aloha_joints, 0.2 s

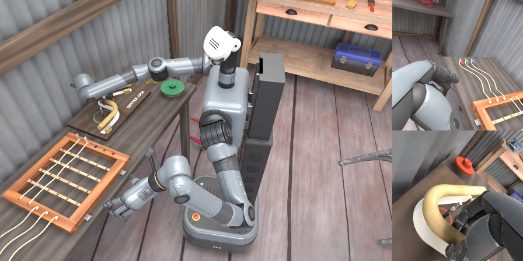R joints 87 13 -90 30 79 -108 136, 688 -167 66, -5 0 -100, -28 -96 2, 19, tips 17 29 123, 25 65 124, 6 65 124, -14 43 56. L joints -28 39 78 133 -108 89 -109, 335 480 276, 69 -35 -63, -36 -93 12, 96, tips 17 13 122, 29 -106 123, 6 -107 125, -18 -107 121. Torso joints 544. Base. Camera 26 932 1077, 11 -68 -72, -99 -16 1
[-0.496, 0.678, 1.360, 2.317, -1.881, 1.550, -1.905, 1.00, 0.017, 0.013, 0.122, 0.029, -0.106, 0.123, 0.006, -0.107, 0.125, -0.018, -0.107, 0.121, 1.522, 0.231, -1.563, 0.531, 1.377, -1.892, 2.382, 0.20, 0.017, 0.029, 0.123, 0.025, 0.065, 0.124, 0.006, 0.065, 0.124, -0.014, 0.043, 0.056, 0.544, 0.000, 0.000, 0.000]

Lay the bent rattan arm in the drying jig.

[-0.500, 0.685, 1.366, 2.316, -1.874, 1.550, -1.901, 1.00, 0.017, 0.013, 0.122, 0.029, -0.106, 0.124, 0.006, -0.107, 0.125, -0.018, -0.107, 0.121, 1.577, 0.210, -1.768, 0.503, 1.587, -1.840, 2.374, 0.05, 0.020, 0.056, 0.113, 0.024, 0.050, 0.120, 0.006, 0.051, 0.118, -0.013, 0.043, 0.056, 0.542, 0.000, 0.000, 0.000]
